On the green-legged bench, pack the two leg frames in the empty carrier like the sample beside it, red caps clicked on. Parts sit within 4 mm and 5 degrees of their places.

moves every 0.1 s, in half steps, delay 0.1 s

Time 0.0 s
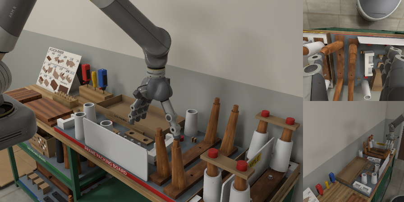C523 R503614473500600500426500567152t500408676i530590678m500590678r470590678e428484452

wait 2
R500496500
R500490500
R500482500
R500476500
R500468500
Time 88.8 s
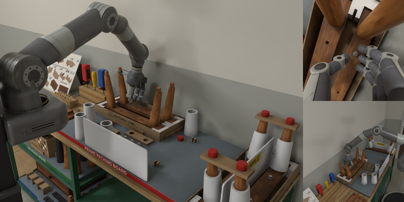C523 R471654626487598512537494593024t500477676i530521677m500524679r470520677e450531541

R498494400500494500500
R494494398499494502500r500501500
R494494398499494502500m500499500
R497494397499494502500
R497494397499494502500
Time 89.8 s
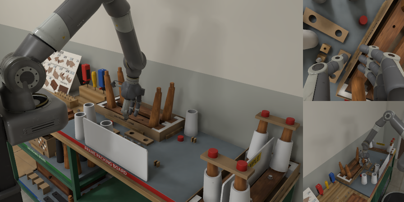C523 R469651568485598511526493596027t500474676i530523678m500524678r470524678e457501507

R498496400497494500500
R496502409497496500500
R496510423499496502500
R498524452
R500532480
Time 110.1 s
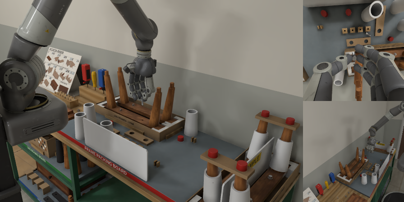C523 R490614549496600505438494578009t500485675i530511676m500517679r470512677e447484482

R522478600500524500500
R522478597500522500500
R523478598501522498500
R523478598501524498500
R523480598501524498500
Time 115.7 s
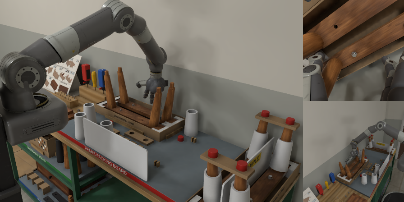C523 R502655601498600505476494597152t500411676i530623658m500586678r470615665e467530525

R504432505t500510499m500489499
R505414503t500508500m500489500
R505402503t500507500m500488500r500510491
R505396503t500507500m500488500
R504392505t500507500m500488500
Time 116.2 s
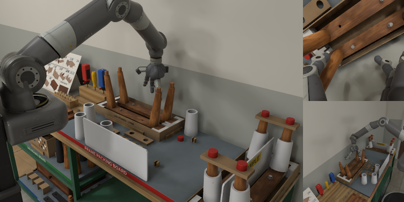C523 R502632601499600506476494597114t500427676i530623659m500564678r470615666e462517520

R504392505t500507499m500495500
R505392503t500508499m500495500
R503394502t500509499
R497400490503500500500t500509500
R486414475504496501500t500500501i500501499m500495500r500510492
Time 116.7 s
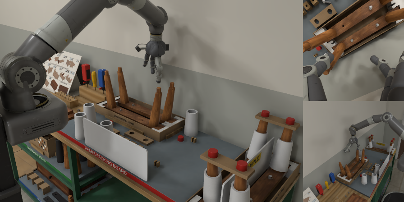C523 R502607601499600506475494597096t500437676i530623659m500556678r470615665e457507516

R470462446506486499500t500502501i500498501m500490500r500504497
R459510424507478497500t500506500i500494505m500487499r500497502
R454538416508474499500t500501499i500503497m500503500r500504496
R455546419508472499500t500503499i500505496m500508500e490464429
R458552418508470499500t500501500
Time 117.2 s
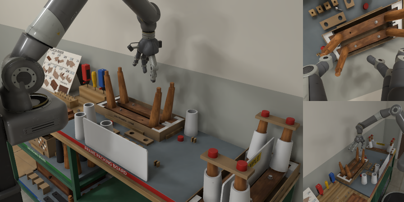C523 R492604584499599513458488590085t500441676i530618663m500550678r470621660e451492500

R460554418509468501500i500505496
R466556424509468501500i500504496
R472558429510468500500
R478558435512466501500i500503497
R483560441510466503500i500505496
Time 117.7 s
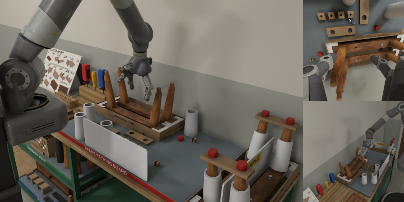C523 R482622561494597522430480568090t500442676i530621660m500555678r470625657e453488480

R490570456508474503500
R494580471506482502500i500502498
R496584485502490501500
R499584494
R500580500
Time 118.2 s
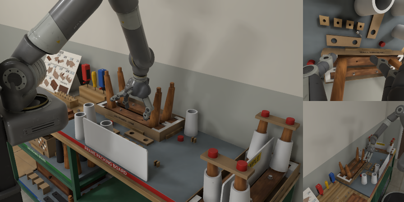C523 R480643554488596525420476556090t500442676i530625657m500555678r470625657e467500479

R500574500
R500560500
R500546497
R500524497
R500506500
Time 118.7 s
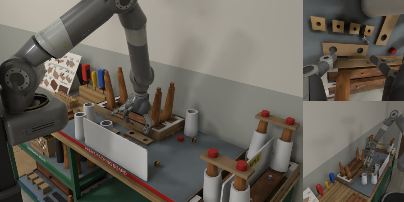C523 R480658554488596525421476556090t500442676i530625657m500555678r470625657e474509485

hold
hold
R500518500
R499536502
R500538503
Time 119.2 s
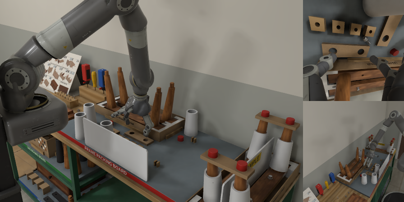C523 R480662554489596525421476556090t500442676i530625657m500555678r470625657e475511487

R503530500
R507518490
R516508484
R533502472
R542500461
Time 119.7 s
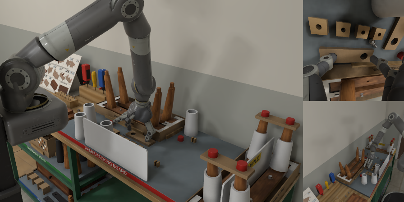C523 R484667551489596525420476556089t500442676i530625657m500555678r470625657e478515485

R551500453
R556500449
R557500447
R557500447
R556500449
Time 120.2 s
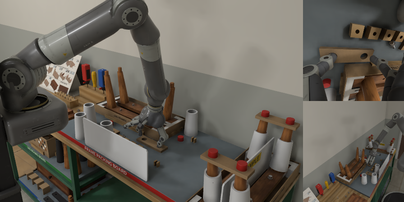C523 R499667537489596525421476556089t500442676i530625657m500555678r470625657e483519469

R556500449
R558500450
R557500447
R557500447
R555500451
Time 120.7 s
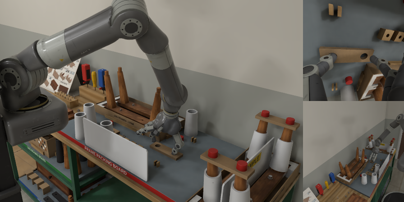C523 R515667523489596525420476556089t500442676i530625657m500555678r470625657e485524456

R547500458
R540500465
R533500472
R526498477
R515484486
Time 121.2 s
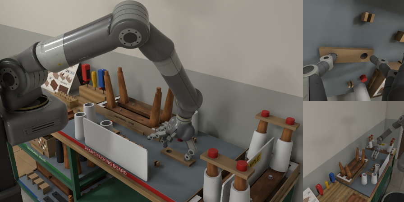C523 R525667514488596525421476556089t500442676i530625657m500555678r470625657e485527450

R506472495
R500480500
R499494502
hold
hold
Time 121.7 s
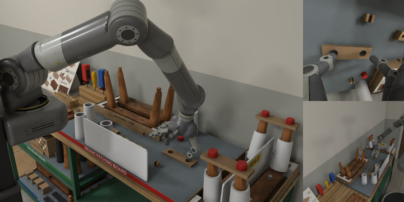C523 R527663513489596525421476556089t500442676i530625657m500555678r470625657e484525449

R489490509498496499500t500504500m500495500
R474482519497492500500t500511496m500488494
R457476533493484500500t500511495m500488493
R440474546491478499500t500511491m500487486
R428472557488476499500t500512487m500487487
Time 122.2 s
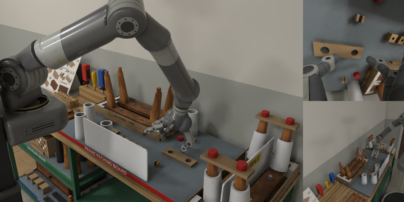C523 R518658519487597520414479547063t500454671i530625657m500540669r470625657e482518456

R421470559487474501500t500513487m500488491
R420468561487472501500m500490497
R418470560487472501500t500505495m500489499
R420470561486472500500t500503498m500494499
R419470562486474500500t500503501m500494500
